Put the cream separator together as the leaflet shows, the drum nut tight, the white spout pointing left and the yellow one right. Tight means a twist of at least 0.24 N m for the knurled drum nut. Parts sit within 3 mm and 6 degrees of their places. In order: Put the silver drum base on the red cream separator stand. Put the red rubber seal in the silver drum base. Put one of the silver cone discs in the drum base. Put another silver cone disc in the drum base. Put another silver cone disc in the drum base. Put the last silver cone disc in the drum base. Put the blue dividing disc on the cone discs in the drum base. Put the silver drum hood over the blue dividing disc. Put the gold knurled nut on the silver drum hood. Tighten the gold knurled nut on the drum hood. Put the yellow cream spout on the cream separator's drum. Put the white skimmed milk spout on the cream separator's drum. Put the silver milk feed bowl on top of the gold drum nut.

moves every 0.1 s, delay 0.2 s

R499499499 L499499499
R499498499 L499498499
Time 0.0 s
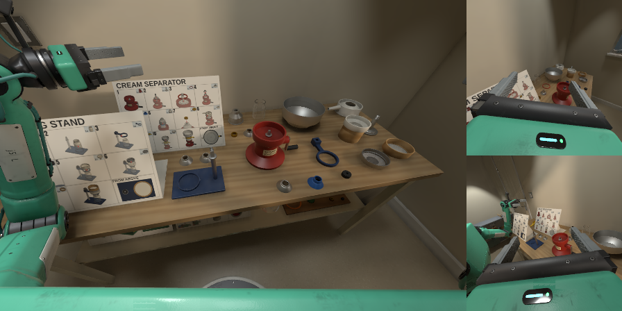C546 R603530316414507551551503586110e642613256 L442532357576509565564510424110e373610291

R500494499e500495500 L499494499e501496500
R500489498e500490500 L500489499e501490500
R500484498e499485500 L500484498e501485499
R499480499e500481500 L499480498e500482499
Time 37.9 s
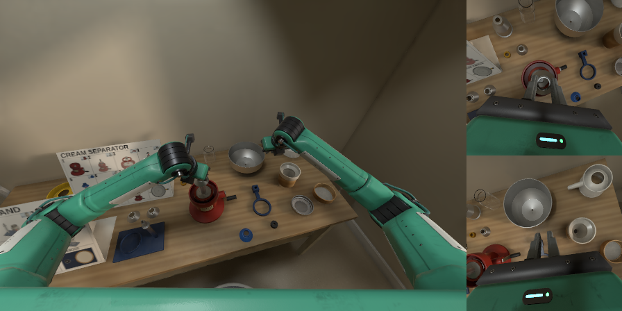C546 R540628380492587548599500515013e613611299 L469631347513590542595500470027e380613294

L500500498500500500500
hold
L500499499
hold
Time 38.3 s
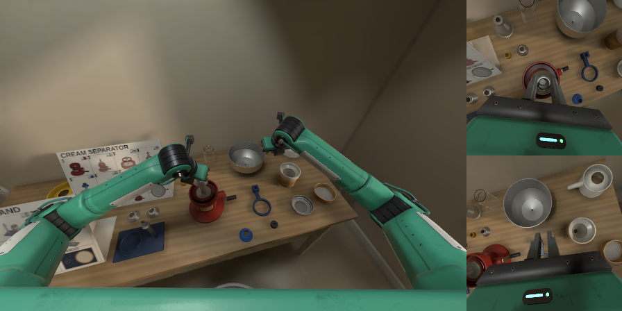C546 R540628380492587548599500515013e613611299 L469632347513590542595500470027e379614294

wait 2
L500504500499500500500
L500511500
L500516500499500500500
L500518500
L500521499
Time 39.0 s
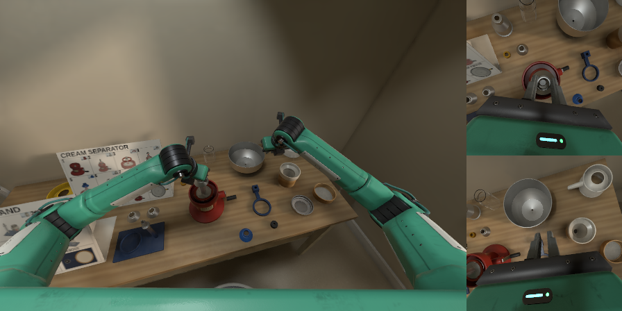C546 R540628380492587548599500515013e613611299 L469636347513590541595500470027e379615292

L500523499
L499522499
L500520499
L500516499
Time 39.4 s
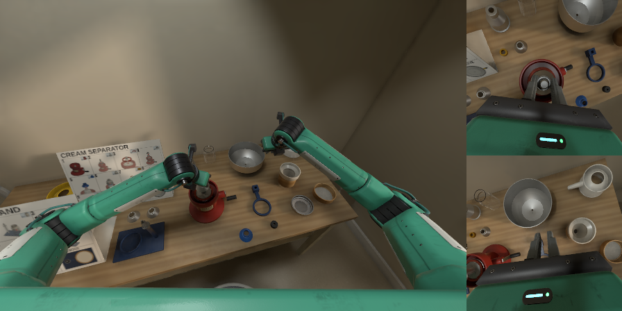C546 R540628380492587548599500515013e613611299 L469645347513591540596500470027e379618289

L500512499
L500508499
L500505499
hold
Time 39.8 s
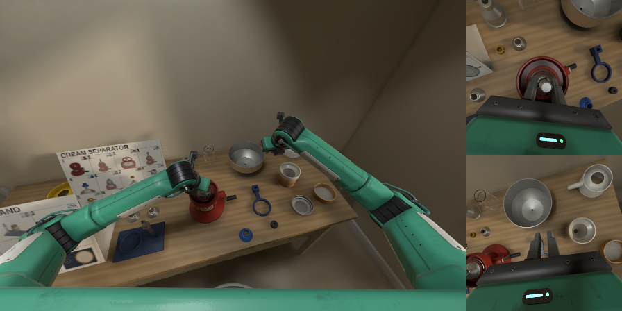C546 R540628380492587548599500515013e613611299 L469652347513591540596500470027e379620287

L500500499
hold
hold
L500500499500500500515
hold
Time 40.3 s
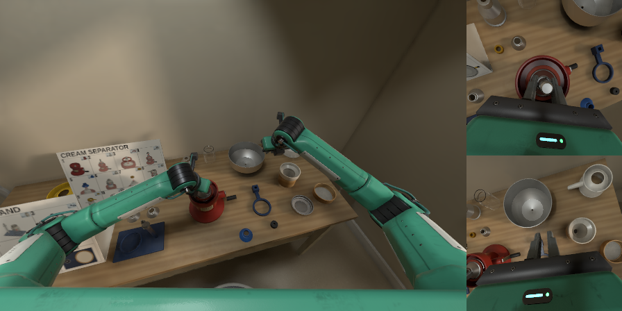C546 R540628380492587548599500515013e613611299 L469653347513590541596500470027e379620286

hold
hold
L500494499
L501485500
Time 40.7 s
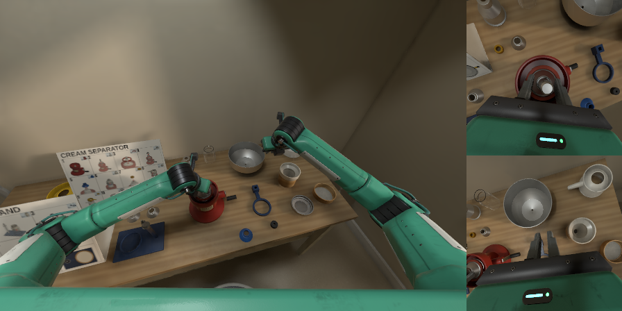C546 R540628380492587548599500515013e613611299 L469653347513591541596500470042e379620286

L502481504
L504482512
L504487521500501500500
L504492530500504500500
